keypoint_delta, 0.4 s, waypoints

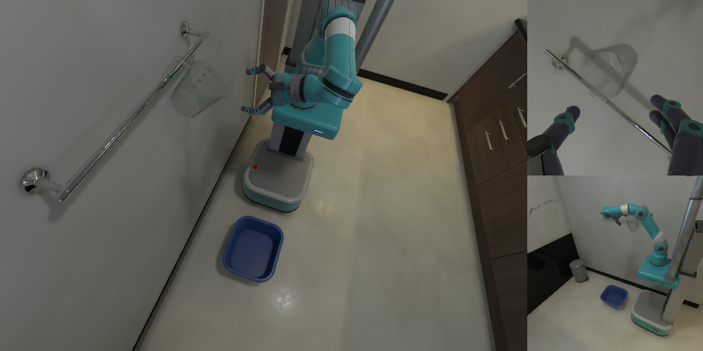R 7 404 492, -79 45 41, -1 66 -76, 76, tips 0 -46 122, 10 45 124, -10 45 123. Camera 1590, 9 85 51, 99 -11 0

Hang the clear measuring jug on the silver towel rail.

R503500499500497505499503498t500500501i500500500m500500500
